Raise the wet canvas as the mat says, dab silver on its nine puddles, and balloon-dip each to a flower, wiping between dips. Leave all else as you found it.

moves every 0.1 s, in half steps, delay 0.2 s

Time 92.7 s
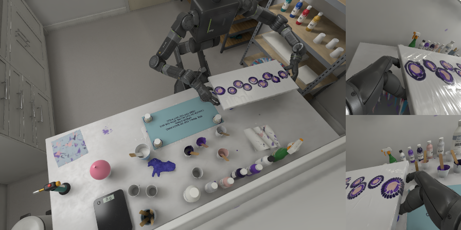C562 R564731406581557514518499402090t515496625i524601626m507601626r490540566l478539560e468731475 L678731440425557467461501592089t516503625i523399626m506399626r490460566l478461560e695710556

Ri500499500 B500495500
B501497500
Li501499500 B501498500
hold
B499498500
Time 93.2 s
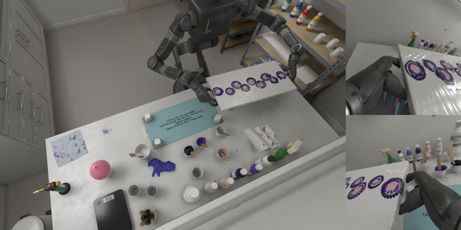C562 R561731404581557514518499402090t516496625i524601626m507601626r490540566l478539560e465731474 L675731438425557467461501592089t516503625i524400626m506399626r490460566l478461560e692710554

B500497500
B500495500
B500494500
B500492500
Ri501500499 B500491500
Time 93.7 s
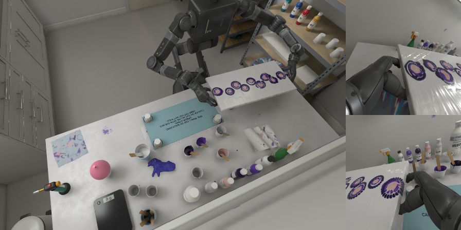C562 R560731404581557514518499402090t516496625i523601626m507601626r490540566l478539560e464731473 L675731438425557467461501592089t516503625i524399625m506399626r490460566l478461560e691710554

B500490500
B500490500
Ri501502500 B500489500
B500489501
B500489501
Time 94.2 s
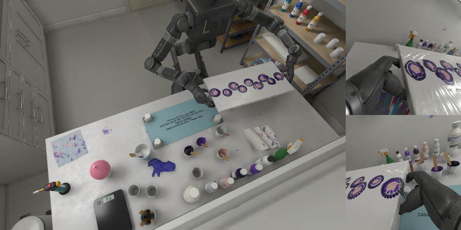C562 R556731402581557514518499402090t516496625i524600625m507601626r490540566l478539560e460731472 L670731436425557467461501592089t516503625i524399625m506399626r490460566l478461560e687710552

B500490500
B500491499
Ri500499501 B500492500
B501493500
B500494500
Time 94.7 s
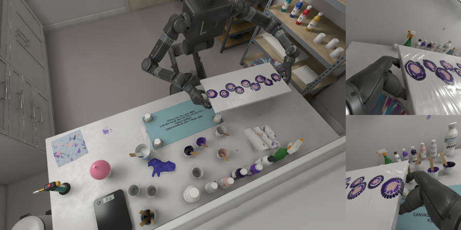C562 R551731400581557514518499402091t516496625i524602625m507601626r490540566l478539560e454731469 L665731434425557467461501592089t516503625i524399625m506399626r490460566l478461560e681710549

Ri500498500 B500495500
hold
hold
B500499500
B500498500
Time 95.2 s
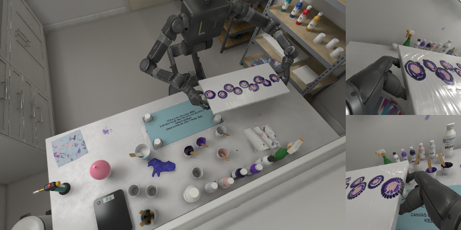C562 R549731399581557514518499402090t515496625i523600626m507601626r490540566l478539560e452731468 L663731433425557467461501592089t516503625i524399625m506399626r490460566l478461560e679710549

B500496500
Ri501501500 B500494500
B500492500
B500491500
B500491500
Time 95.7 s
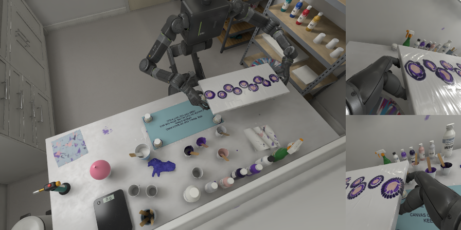C562 R548731398581557514518499402090t516496625i523601625m507601626r490540566l478539560e451731468 L662731432425557467461501592089t516503625i524399625m506399626r490460566l478461560e678710548

B500490500
Li501500499 B501489500
B501489500
B500489500
Li500499500 B500490500
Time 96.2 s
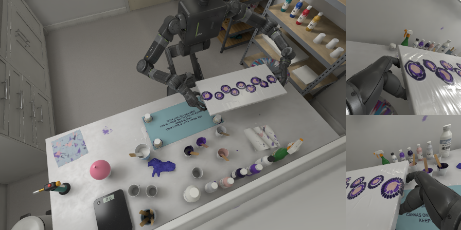C562 R543731396581557514518499402090t516496625i524601625m507601626r490540566l478539560e446731466 L657731430425557467461501592089t516503625i524399625m506399626r490460566l478461560e673710546

B500490500
B500491500
B500492500
B500494500
B500496500
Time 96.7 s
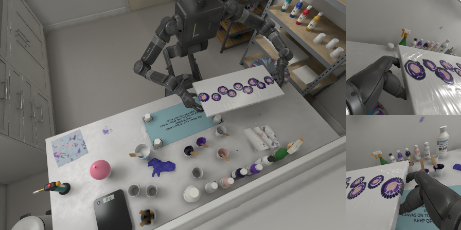C562 R538731394581557514518499402090t516496625i524601625m507601626r490540566l478539560e442731464 L652731428425557467461501592089t516503625i523398625m506399626r490460566l478461560e669710544

B500497500
hold
Li501501501 B500499500
B500498500
B500496500
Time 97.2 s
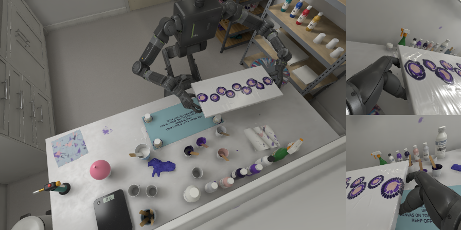C562 R536731393581557514518499402090t516496625i524601625m507601626r490540566l478539560e440731463 L650731427425557467461501592089t516503625i523398625m506399626r490460566l478461560e667710543

B500495500
B500493500
B500492500
B500491500
B500490500
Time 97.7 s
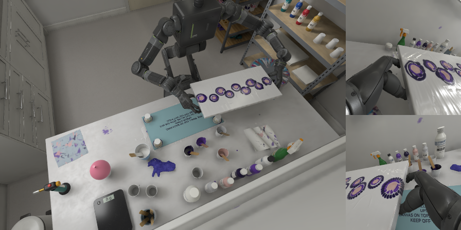C562 R535731392581557514518499402090t516496625i524601625m507601626r490540566l478539560e438731462 L649731427425557467461501592089t516503625i524399626m506399626r490460566l478461560e665710542

B500489500
B500489500
Li501501500 B500490500
B500490500
Li501500499 B500490500
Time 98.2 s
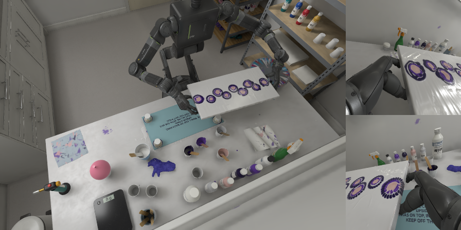C562 R530731390581557514518499402090t516496625i524601625m507601626r490540566l478539560e433731460 L644731424425557467461501592089t516503625i524399626m506399626r490460566l478461560e660710540

B500490500
B501492500
Ri500499500 B501493500
Li501499500 B500494500
B500495500
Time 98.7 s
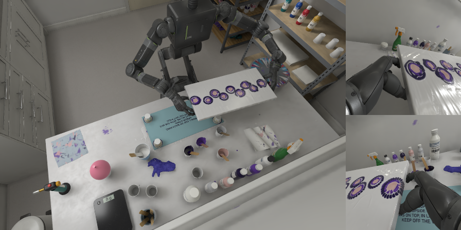C562 R525731388581557514518499402090t516496625i524601625m507601626r490540566l478539560e428731457 L639731422425557467461501592089t516503625i524400625m506399626r490460566l478461560e655710538

Ri500501500 Li500499500
hold
Li500499500 B500499500
B500497500
B500495500
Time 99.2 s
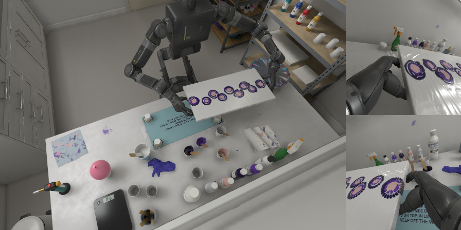C562 R523731387581557514518499402090t516496625i523601625m507601626r490540566l478539560e427731457 L637731421425557467461501592089t516503625i524399625m506399626r490460566l478461560e654710537

B500493500
B500492500
Ri501500500 Li501501501 B500491500
B500490500
B500489500
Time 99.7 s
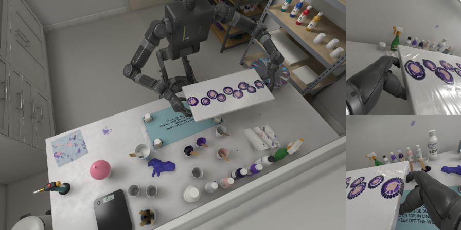C562 R521731386581557514518499402090t516496625i523602625m507601626r490540566l478539560e424731456 L635731420425557467461501592090t516503625i523398625m506399626r490460566l478461560e651710536

B500489500
Li501502500 B500490500
Rt501500500 B500491500
B500492500
B500493500
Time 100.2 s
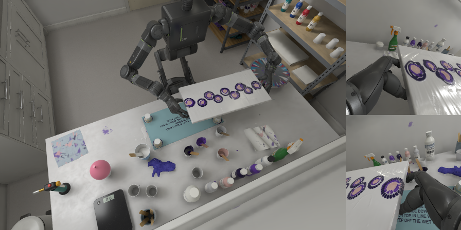C562 R516731384581557514518499402090t516496625i524601625m507601626r490540566l478539560e420731454 L630731418425557467461501592089t516503625i524399626m506399626r490460566l478461560e646710534

Li501499500 B500495500
Ri501499500 B500497500
Li501499500
Li500499500
hold
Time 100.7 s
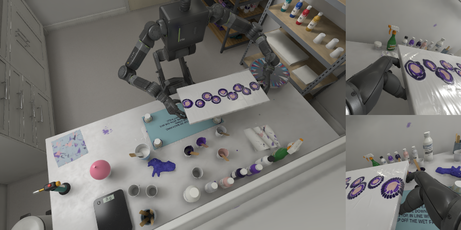C562 R513731383581557514518499402090t515496625i524601625m507601626r490540566l478539560e417731453 L627731417425557467461501592089t516503625i524399626m506399626r490460566l478461560e643710533

Ri500501500
hold
hold
R486500497 L486500499i501501500
R473504492500498500500 L470504498500498500500
R449512481 L444512493
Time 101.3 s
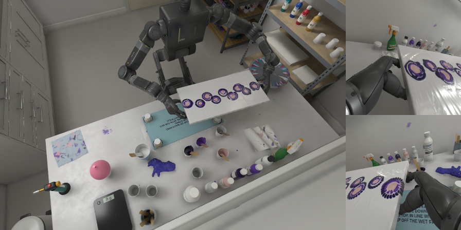C562 R513731383581557514518499402090t515496625i524601625m507601626r490540566l478539560e416731453 L627731417425557467461501592090t516503625i524398625m506399626r490460566l478461560e644710533

R428518473500496500500 L425516489500496500500
R411524467500496500500 L403520484500496500500
R401524463500496500500 L395522484500494498500
R398524461500496500500 L389524483
R397524463500494500500 L389524483498494500500
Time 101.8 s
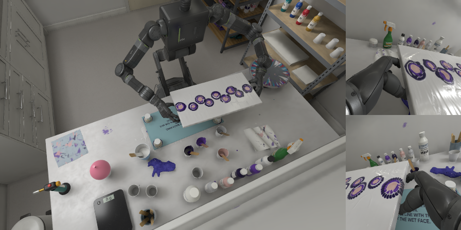C562 R501735378581557516520499402090t515496625i524601625m507601626r490540566l478539560e411728455 L614735415425557466459501591089t516503625i524399626m506399626r490460566l478461560e643711532

R397524463500494502500 L389524483
R399526463500494502500t502500500 L391526484500494500500
R407528465 L399528483500494500500
R419536469500496500500 L411534486
R435544476 L429544489500496500500
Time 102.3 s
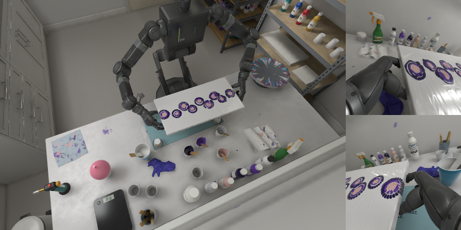C562 R474742368580557520525499403090t515496625i524601625m507601626r490540566l478539560e410726456 L585742410427557463455501589089t516503625i524399625m506399626r490460566l478461560e636722523

R452550484500496502500 L446550493
R466556489 L462558496e465542491
R475558491500498502500 L472558496498498498500e470534496
R483556494 L480556498i500500499
R487548495 L482550500
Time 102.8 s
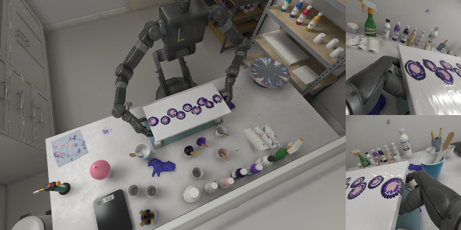C562 R461753363579557521527499404090t516496625i524601625m507601626r490540566l478539560e413728453 L571752407428557461453501588089t516503625i524399625m506399626r490460566l478461560e628732519

R492538500 L489540502
R496530501 L493532503
R500524502 L500524502i500499501
R502518502 L500520502
R502512502 L500512500
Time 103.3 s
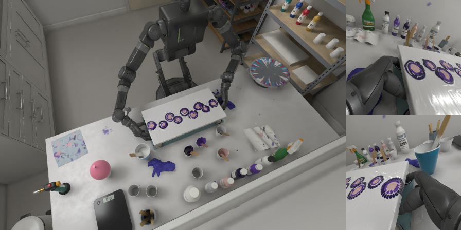C562 R457764361579557522527499404090t516496625i524601625m507601626r490540566l478539560e418730450 L568764407428557460452501588089t516503625i523399625m506399626r490460566l478461560e623738520

R500506502 L502506502i501501500
R494502499 L507500504
R485494495t499497500 L516496510t500503500
R471486490t498496500 L532488515t499504500
R458482485 L545482519
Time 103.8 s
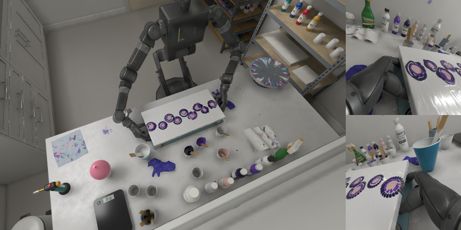C562 R457768361579557522527499404090t517496625i524601625m507601626r490540566l478539560e420731449 L568767407428557460452501588089t516503625i523399625m506399626r490460566l478461560e622739520

R447476479 L558476524
R441472478 L560474527
R450464484 L550468527
R462458494 L534460523
R472438507 L517438526e529462518
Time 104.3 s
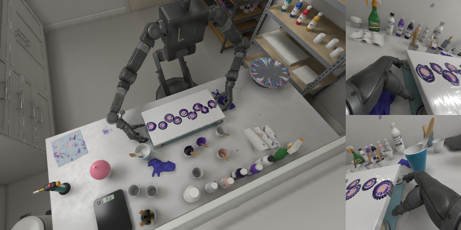C562 R447764357579557522527499404094t515493624i524601625m507601626r490540566l478539560e421724442 L578764411429558460452502588093t515507625i524398625m506399626r490460566l478461560e629732525

R474414515 L508416530e531460519
R477398522 L503398533e530456521
R479396524 L501398533e529456518
R483412521 L503412527
R489436516 L502438521
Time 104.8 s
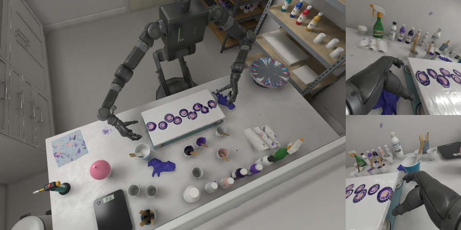C562 R439746358579557522527499404094t515493624i524601625m507601626r490540566l478539560e412718446 L583746418429558460452502588093t515507625i524398625m506399626r490460566l478461560e638721531

R494466509 L501468513
hold
hold
R502496500 L502498500
hold
